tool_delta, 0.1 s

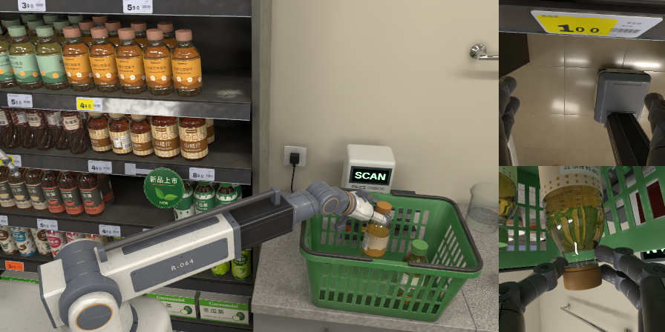R 353 683 883, 76 50 43, -46 -6 89, 28, tips 0 -23 145, 12 21 146, -12 24 146. L -815 675 1091, 0 100 0, 99 0 -15, 126, tips 0 75 145, 12 -74 147, -12 -74 147. Camera 915, 0 52 86, 100 1 0

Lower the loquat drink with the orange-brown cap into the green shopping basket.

R532496520498503500486t500513495i500492497m500488497 L500500500
